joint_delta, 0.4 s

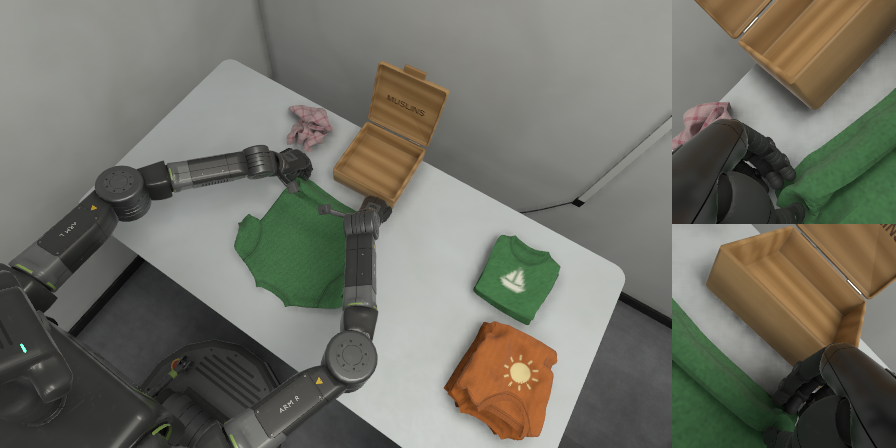R joints 86 24 -88 54 65 -46 28, 724 -168 19, 0 0 -100, 98 18 0, 19, tips 15 30 125, 21 63 125, 4 64 125, -12 63 122, -28 66 110. L joints 89 10 -95 45 66 -46 37, 729 68 18, 0 0 -100, -98 18 0, 20, tips 15 -29 124, 21 -65 126, 4 -64 125, -13 -65 122, -28 -67 109. Torso joints 187. Base. Camera 286 -368 1072, 33 23 -91, 56 -83 -1

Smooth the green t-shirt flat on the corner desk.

R499491503482506503489511t500494500i500507500m500507500r500507500l500507500 L498489505476508503482509t500506500i500495500m500494500r500494500l500494500 B500500500
